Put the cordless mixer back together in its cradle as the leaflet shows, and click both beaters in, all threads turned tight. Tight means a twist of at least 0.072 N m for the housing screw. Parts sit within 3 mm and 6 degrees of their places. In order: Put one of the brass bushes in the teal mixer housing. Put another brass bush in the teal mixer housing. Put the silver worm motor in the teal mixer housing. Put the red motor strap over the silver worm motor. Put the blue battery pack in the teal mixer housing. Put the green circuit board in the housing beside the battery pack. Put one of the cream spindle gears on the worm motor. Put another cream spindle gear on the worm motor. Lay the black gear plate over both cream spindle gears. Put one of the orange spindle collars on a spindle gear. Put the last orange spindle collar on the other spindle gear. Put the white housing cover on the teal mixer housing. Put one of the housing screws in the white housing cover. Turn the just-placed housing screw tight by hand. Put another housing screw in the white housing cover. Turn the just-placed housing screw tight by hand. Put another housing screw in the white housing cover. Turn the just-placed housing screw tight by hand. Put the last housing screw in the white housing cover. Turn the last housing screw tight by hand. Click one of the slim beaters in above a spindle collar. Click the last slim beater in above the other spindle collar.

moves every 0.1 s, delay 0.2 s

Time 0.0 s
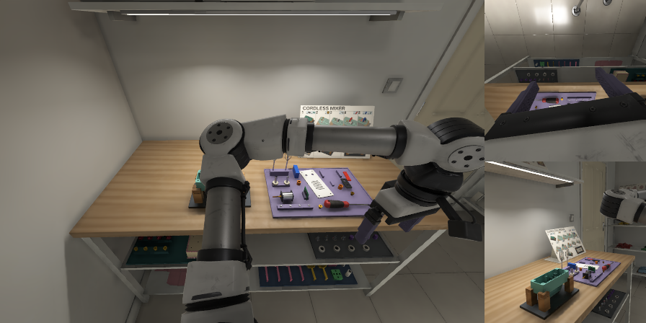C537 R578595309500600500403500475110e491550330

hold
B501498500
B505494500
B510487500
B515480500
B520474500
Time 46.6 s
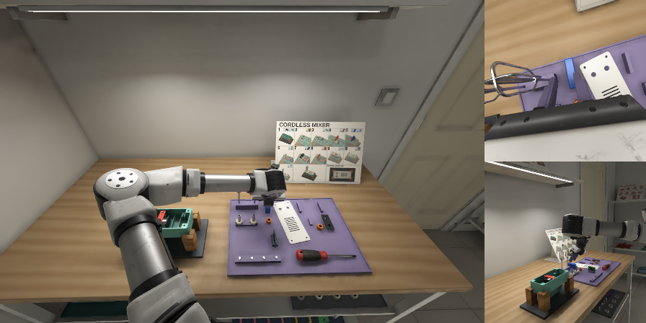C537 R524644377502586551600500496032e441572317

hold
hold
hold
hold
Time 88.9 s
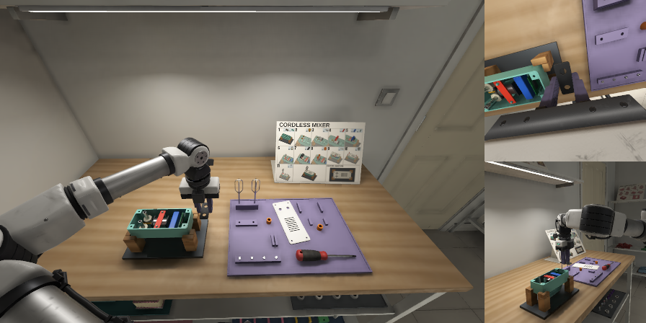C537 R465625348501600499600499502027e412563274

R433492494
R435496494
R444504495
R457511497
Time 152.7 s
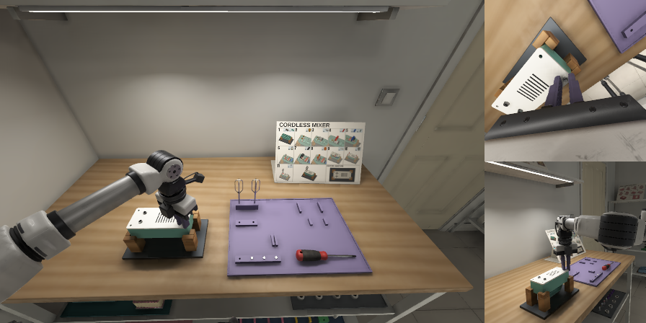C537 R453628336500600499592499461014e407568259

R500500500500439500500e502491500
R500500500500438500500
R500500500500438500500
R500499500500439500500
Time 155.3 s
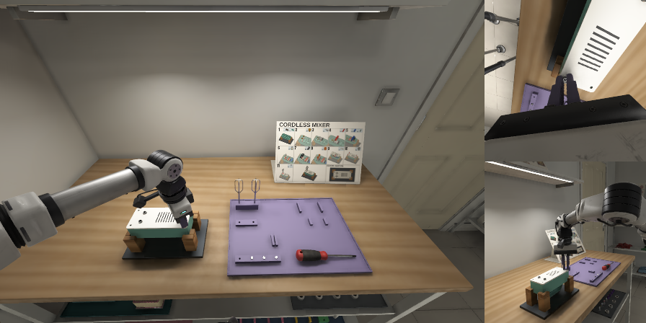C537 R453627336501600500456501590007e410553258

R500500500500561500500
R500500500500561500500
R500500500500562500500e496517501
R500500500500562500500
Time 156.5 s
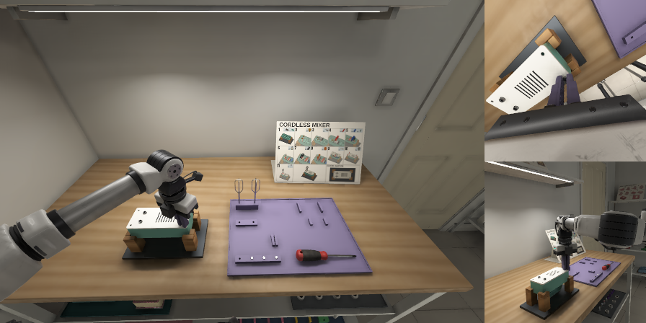C537 R453627336500600499586499449007e407568259

R500500500500562500500
R501500500500562499500e499512501
R501500500500561499500
R500500500500561500500
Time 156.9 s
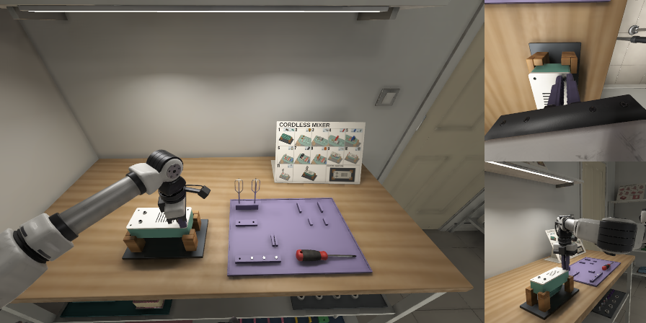C537 R453627336500600499513499401008e407572259

R500500500500561500500
R500500500500561500500
R500500500500562500500
R500500500500562500500
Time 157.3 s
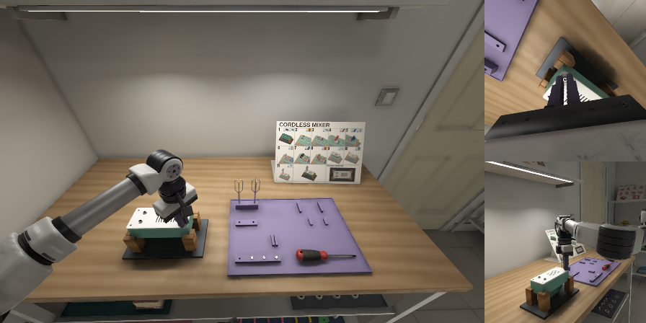C537 R453627336501600499431500428008e406576260

R500500500500561500500
R500500500500557500500
R500500500500537499500
hold
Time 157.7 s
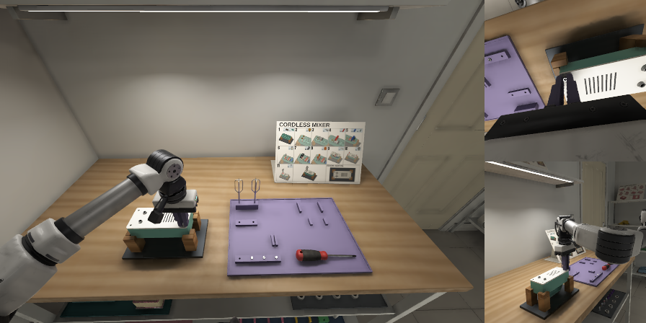C537 R453627336500600499400500509008e406578260

R500500500500502500500
hold
R500500500500500500510
R500500500500500500506
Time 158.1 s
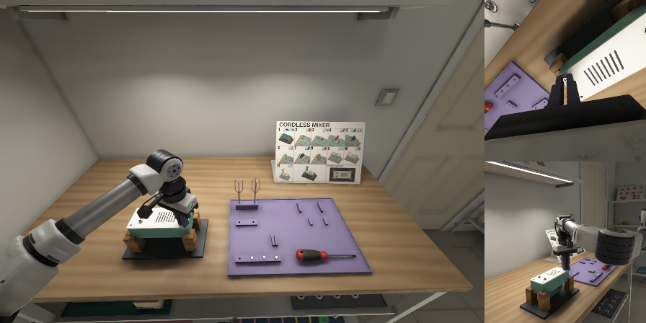C537 R453627336501600499409501541007e406579260

hold
hold
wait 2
R500500500500496500500
R499500500500477500500e500503500
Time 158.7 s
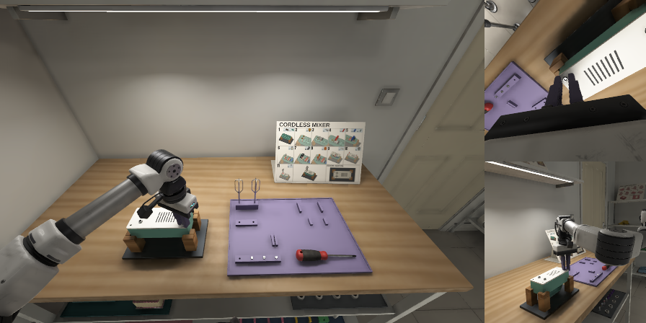C537 R453627336501600499409501541013e406579260

R499500500500456500500
R500501500500445500500
R501501500500443500500
R500500500500443500500
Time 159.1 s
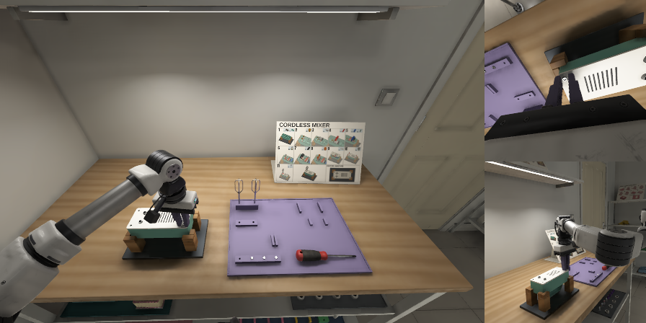C537 R453628336501600499400501499013e406580260

R500499500500444500500
R500500500500444500500
R500500500500443500500
R500500499500443500500
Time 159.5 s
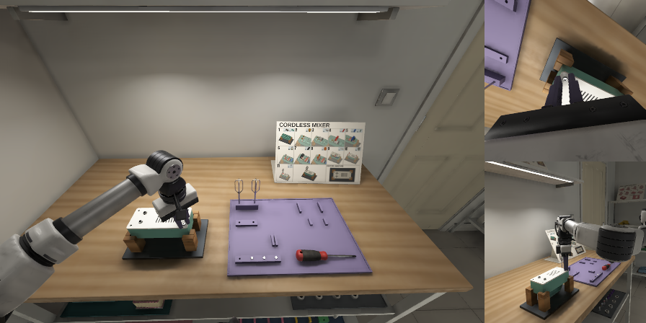C537 R453628336501600500441500419013e406576260

R500500499500443500500
R500500500500443500500e500496499
R500500500500443500500
R500500500500443500500
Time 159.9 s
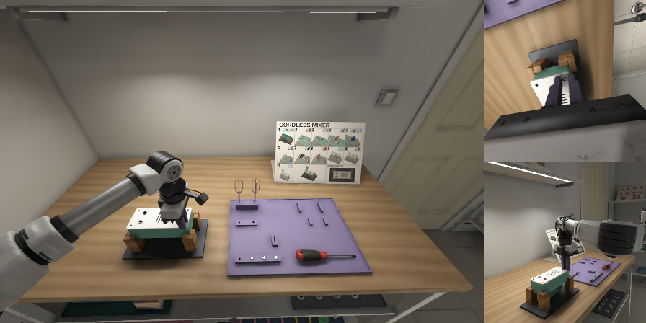C537 R453628336500600500510500401013e406573259

R500500500500443500500
R500500500500444499500
R500500500500444499500
R500500500500443500500
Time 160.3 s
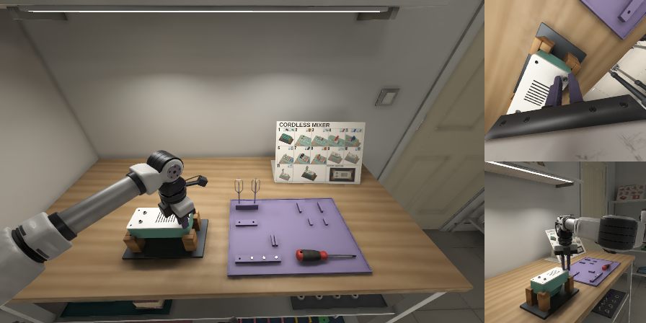C537 R453628336500600499580499440013e407570259

R500500500500447501500
R500500500500466500500
hold
R500500500500498500500
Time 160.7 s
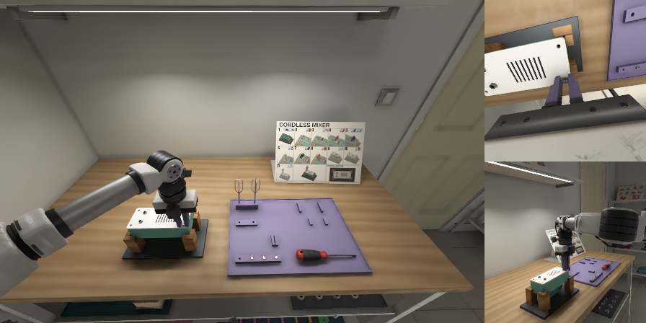C537 R453628336500600500599500513013e407566259

hold
hold
R500500500500500500487
hold
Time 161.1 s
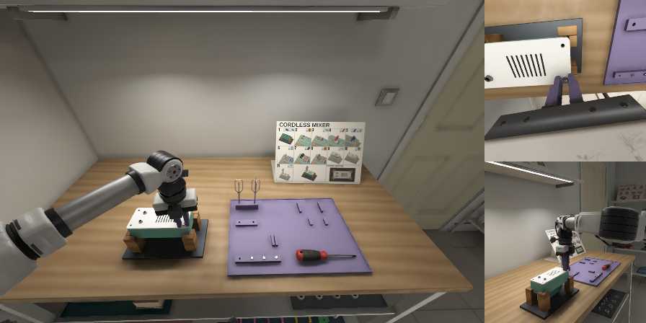C537 R453628336501600500598500518013e407565259

R501499500
hold
hold
hold
R500499500500504500500
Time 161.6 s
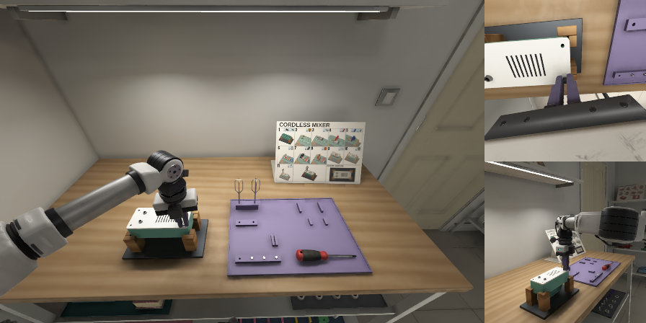C537 R453628336501600500598500518008e408565259

R500499500500524500500e498508499
R500499500500545500500
R500499500500555500500
R500499500500556500500
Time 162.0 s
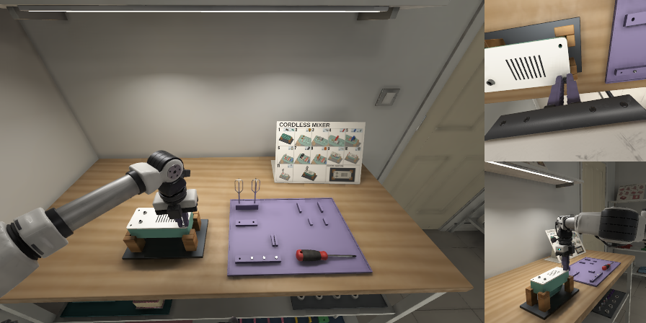C537 R453628336501600500600499504008e407566259

R500499500500557500500
R500499500500557500500
R500499500500557500500
R500499500500558500500
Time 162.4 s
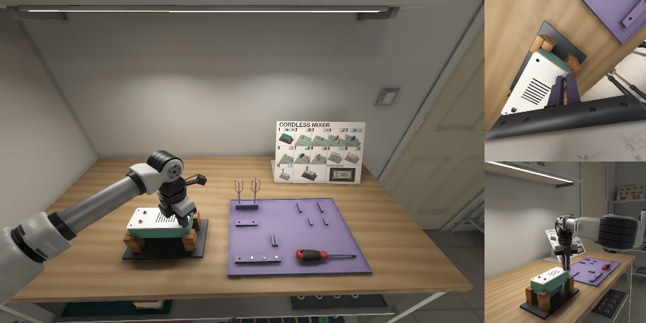C537 R453628336500600500572499430008e407570259

R500499500500558500500
R500499500500557500500
R500499500500557500500
R500500500500557500500e500509502
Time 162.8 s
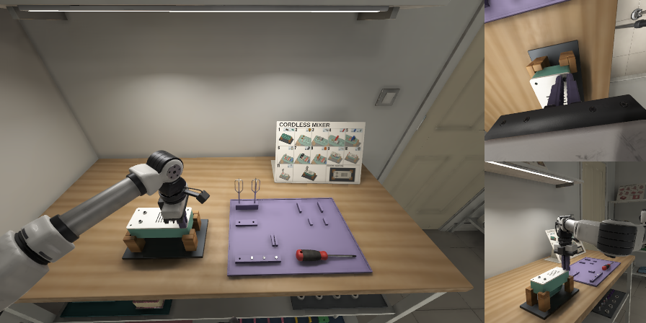C537 R453628336500600500485500401008e406574259

R500500500500557500500
R500499500500558500500
R500499500500558500500
R500500500500558500500
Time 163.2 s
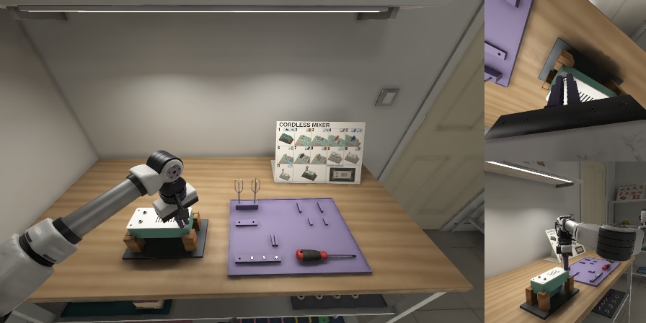C537 R453628336501600500423500436008e406577260

R500500500500557500500
R500500500500553500500
R500500500500535500500
hold
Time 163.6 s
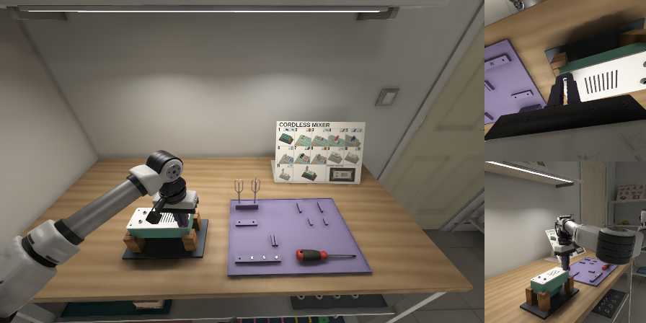C537 R453628336501600500401501514008e406579260

hold
hold
R500500499500500500510
R500500499500500500506
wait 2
